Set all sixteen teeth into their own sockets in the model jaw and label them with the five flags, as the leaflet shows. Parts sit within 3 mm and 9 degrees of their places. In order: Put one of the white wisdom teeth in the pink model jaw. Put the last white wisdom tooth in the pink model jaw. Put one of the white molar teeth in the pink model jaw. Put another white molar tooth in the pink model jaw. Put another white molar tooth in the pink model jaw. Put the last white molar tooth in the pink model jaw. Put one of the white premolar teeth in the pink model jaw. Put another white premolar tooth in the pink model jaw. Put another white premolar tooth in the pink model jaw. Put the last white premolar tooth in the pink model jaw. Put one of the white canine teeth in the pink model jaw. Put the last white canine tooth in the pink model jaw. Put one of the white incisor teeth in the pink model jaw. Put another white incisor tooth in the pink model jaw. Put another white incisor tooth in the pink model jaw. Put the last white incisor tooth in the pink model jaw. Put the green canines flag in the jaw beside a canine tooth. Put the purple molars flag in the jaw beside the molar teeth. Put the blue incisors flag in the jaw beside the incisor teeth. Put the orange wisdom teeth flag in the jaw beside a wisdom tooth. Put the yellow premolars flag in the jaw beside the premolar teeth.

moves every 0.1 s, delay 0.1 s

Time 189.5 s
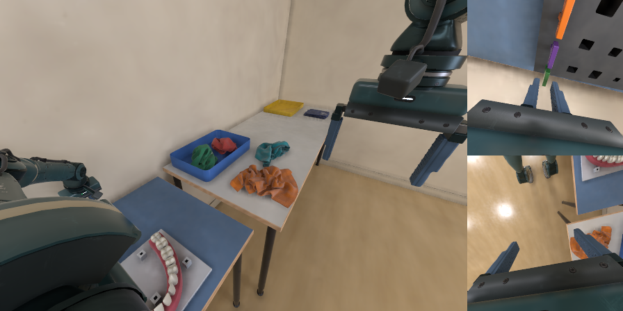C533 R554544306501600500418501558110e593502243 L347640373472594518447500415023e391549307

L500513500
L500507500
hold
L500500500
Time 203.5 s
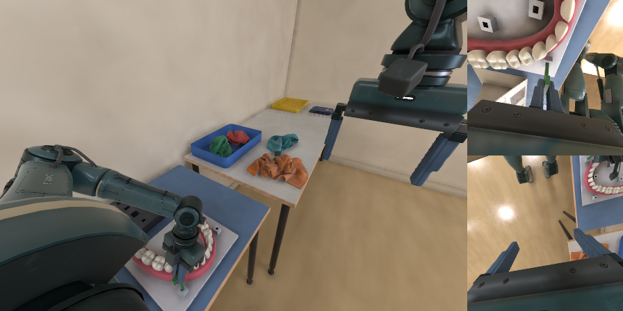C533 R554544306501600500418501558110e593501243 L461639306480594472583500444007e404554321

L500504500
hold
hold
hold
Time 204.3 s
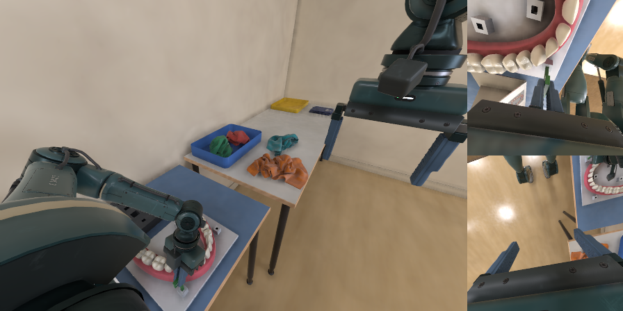C533 R554544306501600500418501558110e593501243 L460643306480594471583500444007e405556321

L501505500
hold
L500502501
hold
L500502501501499500510
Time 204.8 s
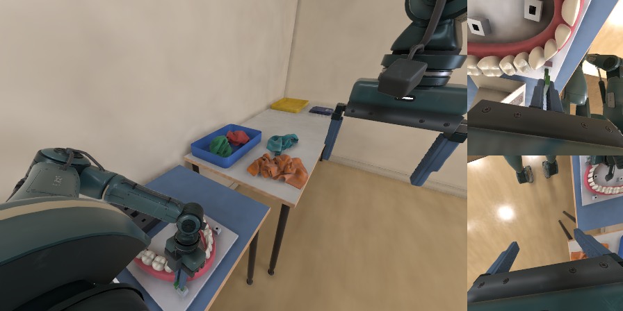C533 R554544306501600500418501558110e593501243 L461645306480594471583500444007e406557322

hold
hold
hold
L500498499
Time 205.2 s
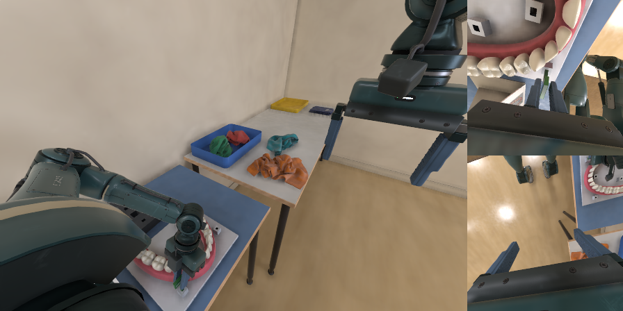C533 R554544306501600500418501558110e593501243 L461645306480594472583501444017e406557322

L500491499
L500483500
L499476501500497500500
L499474502500493500500
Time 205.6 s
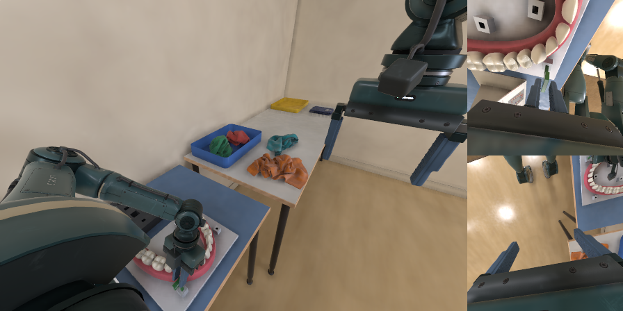C533 R554544306501600500418501558110e593501243 L461640306480594472583501445017e405555321

L498478503500488500500
L497484505500484500500
L495488507500482500500
L494491509500481500500
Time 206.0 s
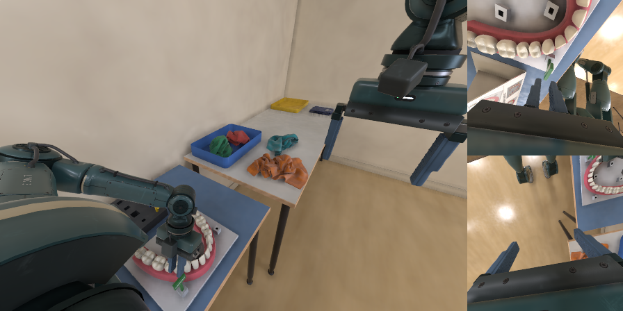C533 R554544306501600500418501558110e593501243 L459631308487594469593501463017e399551316

L493493510500481500500
L492495511500481500500
L491496512501481500500
L491497512501482500500
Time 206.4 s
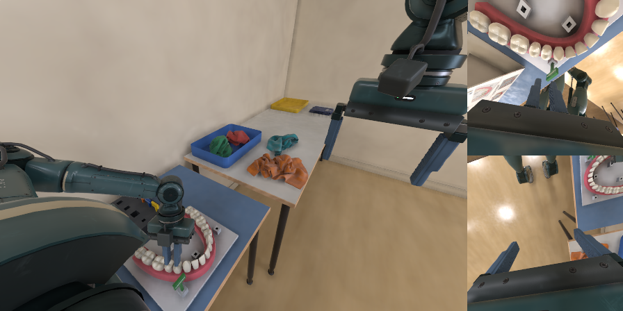C533 R554544306501600500418501558110e593501243 L456628312496594467600501491017e393547309

L491499513500482500500
L490500513500481500500
L491500513501481500500
L491500512501482500500
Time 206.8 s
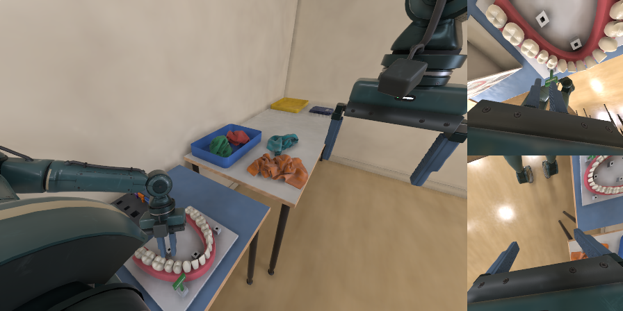C533 R554544306501600500418501558110e593501243 L452628318506594468598500520017e389545303

L491500513500482500500e493500489
L490501513500482501500
L490500513500481501500
L490500513500481500500
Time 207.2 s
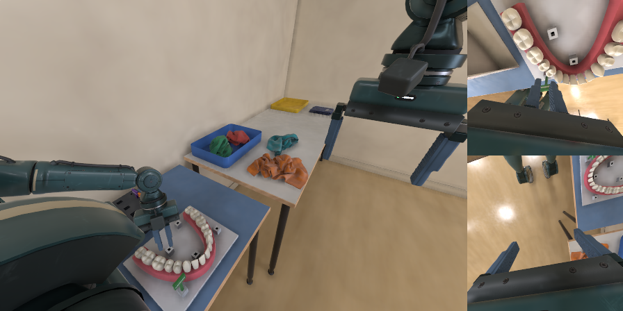C533 R554544306501600500418501558110e593501243 L448627323514595471589501546017e386544298

L491500513501482500500
L491501513501482501500
L491500513500481500500
L490500514500481500500
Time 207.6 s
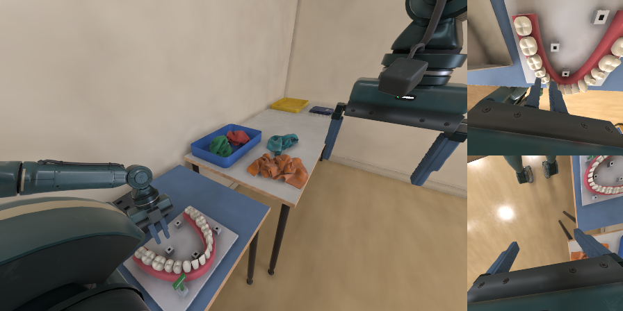C533 R554544306501600500418501558110e593501243 L444628329522595477572501569017e385542295

L490500514501482501500
L490500514501482501500
L490500514500482500500
L489500514500481500500
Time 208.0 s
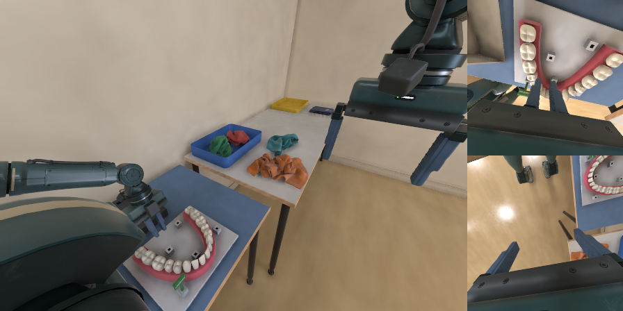C533 R554544306501600500418501558110e593501243 L439627335527595484550500587017e383541292

L490501513500481501500e497502493
L490500513500482501500
L490500514500482500500
L489500514501481500500
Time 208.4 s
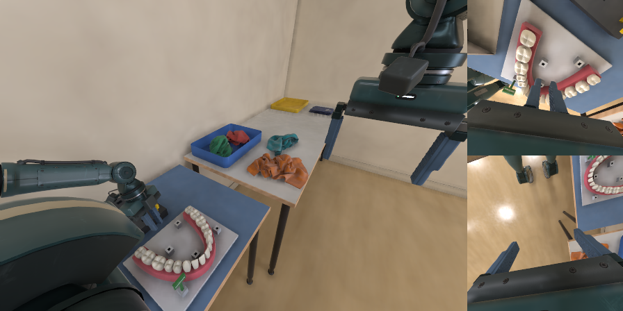C533 R554543306501600500418501558110e593501243 L435627341530595492523501597017e383541289

L489500514501481501500
L489500514500482501500
L489500514500482500500
L489500514500481500500
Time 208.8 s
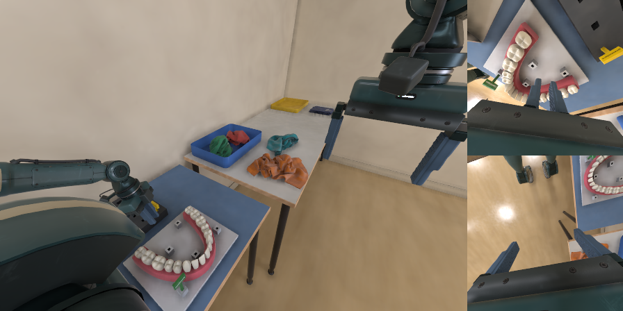C533 R554543306501600500418501558110e593501243 L430627348530595501495500600017e382540288

L489500514500481501500
L489501514500481501500
L489501513500482501500
L489500513500482500500
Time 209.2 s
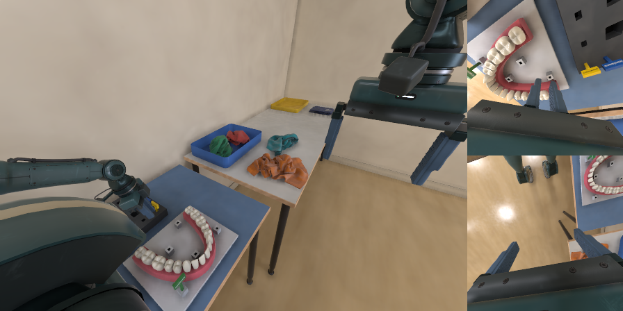C533 R554543306501600500418501558110e593501243 L425627354528596510466500594017e382540288

L488500514500481500500
L488500514500481501500
L489500514500482501500e500501501
L488500513500482501500e500502501
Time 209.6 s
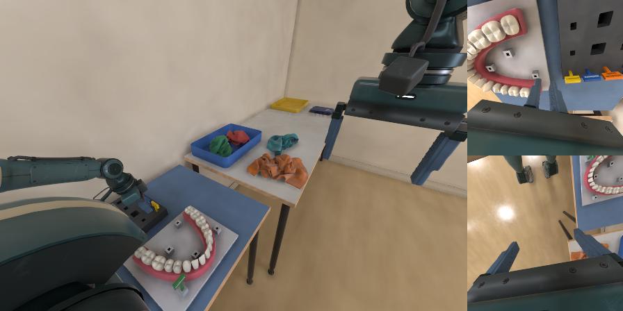C533 R554543306501600500418501558110e593501243 L420627360524596517441500581017e383539289

L488500513500481500500e501501503
L488500513500481500500e501501503
L488500514500482501500
L488500514500482501500
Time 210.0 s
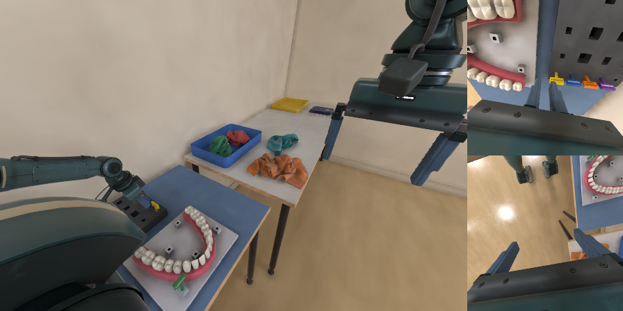C533 R554544306501600500418501558110e593501243 L414627365518596523421500561017e383540290

L488500513499481500500
L488500512499481500500
L488500513500482501500
L488500513500482501500
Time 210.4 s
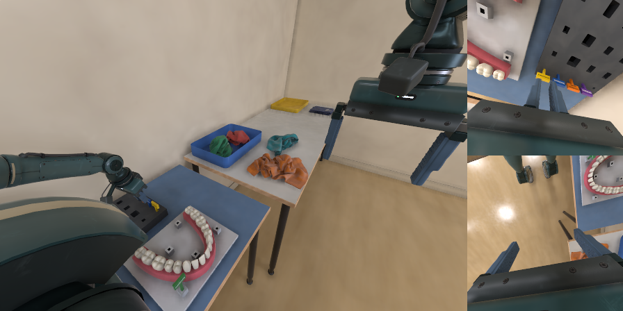C533 R554543306501600500418501558110e593501243 L409627371510596526407500536017e384540293

L488500513500481500500
L487500512500481500500
L487500512500482500500
L488500512500482500500
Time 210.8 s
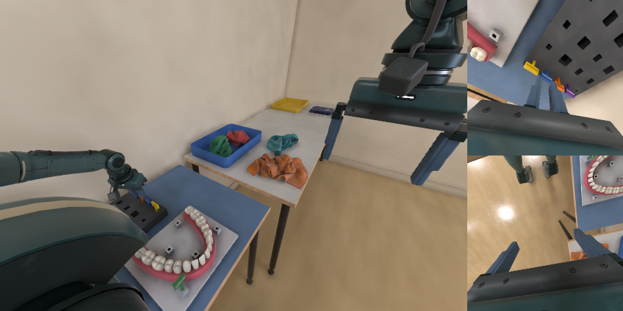C533 R554543306501600500418501558110e593501243 L403627377503596527400500509017e385541296

L488500512499481501500
L488500512499481501500
L488500512500481500500
L488500513500482500500
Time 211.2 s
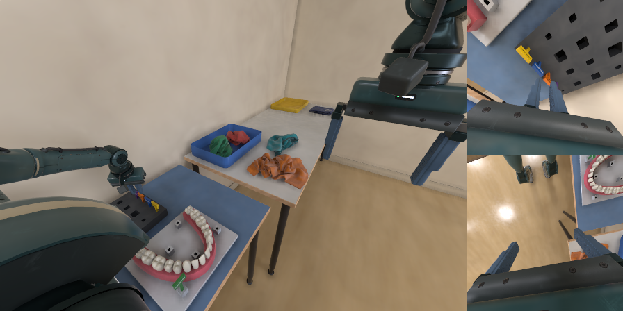C533 R554543306501600500418501558110e593501243 L398627382495596526402500480017e387542300

L488500512500482500500
L488500512500482500500
L488500512500481500500
L488500512500481500500
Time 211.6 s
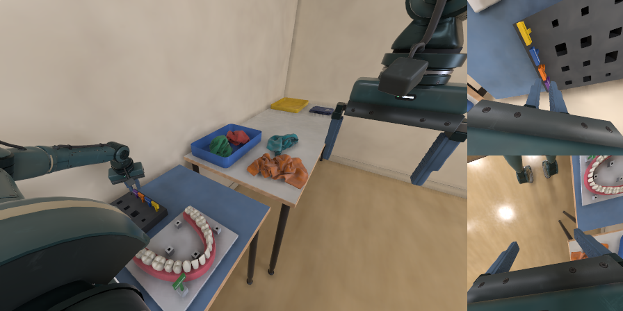C533 R554543306501600500418501558110e593501243 L393627387488596523412500453017e390545305

L489500511499482501500
L489500511499482500500
L488500512500481500500
L488500512500481500500
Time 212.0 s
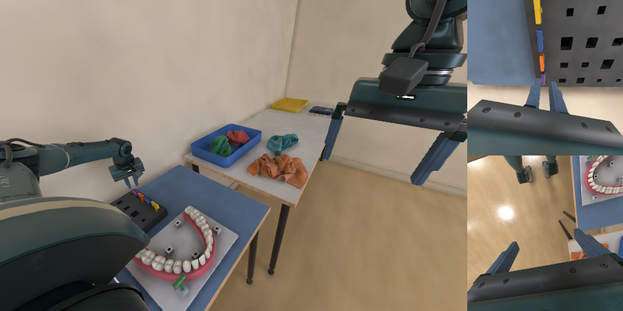C533 R554543306501600500418501558110e593501243 L387627392482597518428500430017e395548311

L490500511500484500500
L491500510500486500500
L491500509500491501500
L493500508
